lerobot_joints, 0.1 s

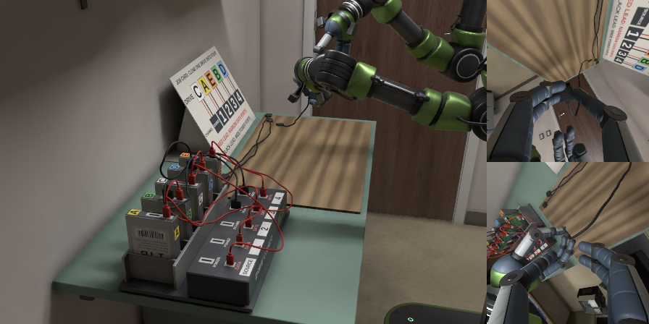R joints -25 1 131 25 -74 155, 471 29 316, 27 27 -92, -52 -77 -38, 32, tips 0 -25 145, 12 24 147, -12 24 147. L joints 3 -4 114 63 -64 157, 501 53 252, 8 -73 -68, 83 -33 45, 13, tips 0 15 146, 12 -12 145, -12 -18 148. Torso joints 778. Base. Camera 325 1387 690, 24 -87 -43, -97 -26 -2
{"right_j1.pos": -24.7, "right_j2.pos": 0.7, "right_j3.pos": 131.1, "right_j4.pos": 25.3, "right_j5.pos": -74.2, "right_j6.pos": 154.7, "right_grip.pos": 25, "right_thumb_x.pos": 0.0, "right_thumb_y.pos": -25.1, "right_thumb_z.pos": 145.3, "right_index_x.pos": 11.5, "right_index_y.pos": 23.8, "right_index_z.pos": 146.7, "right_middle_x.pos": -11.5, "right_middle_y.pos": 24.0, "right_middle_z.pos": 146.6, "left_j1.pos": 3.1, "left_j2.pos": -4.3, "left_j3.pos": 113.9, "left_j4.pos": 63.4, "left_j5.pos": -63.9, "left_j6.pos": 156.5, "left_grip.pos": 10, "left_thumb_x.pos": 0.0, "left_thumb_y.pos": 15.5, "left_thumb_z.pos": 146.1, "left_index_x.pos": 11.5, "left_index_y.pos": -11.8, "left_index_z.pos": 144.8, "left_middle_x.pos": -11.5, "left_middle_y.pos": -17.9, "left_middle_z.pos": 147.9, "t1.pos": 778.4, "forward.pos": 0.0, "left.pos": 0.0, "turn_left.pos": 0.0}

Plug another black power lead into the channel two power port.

{"right_j1.pos": -24.7, "right_j2.pos": 0.6, "right_j3.pos": 131.1, "right_j4.pos": 25.3, "right_j5.pos": -74.1, "right_j6.pos": 154.7, "right_grip.pos": 25, "right_thumb_x.pos": 0.0, "right_thumb_y.pos": -25.4, "right_thumb_z.pos": 145.4, "right_index_x.pos": 11.5, "right_index_y.pos": 24.6, "right_index_z.pos": 146.5, "right_middle_x.pos": -11.5, "right_middle_y.pos": 23.8, "right_middle_z.pos": 146.6, "left_j1.pos": 3.4, "left_j2.pos": -5.0, "left_j3.pos": 114.2, "left_j4.pos": 65.1, "left_j5.pos": -63.5, "left_j6.pos": 156.2, "left_grip.pos": 0, "left_thumb_x.pos": 0.0, "left_thumb_y.pos": 8.4, "left_thumb_z.pos": 143.9, "left_index_x.pos": 11.5, "left_index_y.pos": -11.7, "left_index_z.pos": 144.9, "left_middle_x.pos": -11.5, "left_middle_y.pos": -6.9, "left_middle_z.pos": 144.1, "t1.pos": 778.4, "forward.pos": 0.0, "left.pos": 0.1, "turn_left.pos": 0.0}
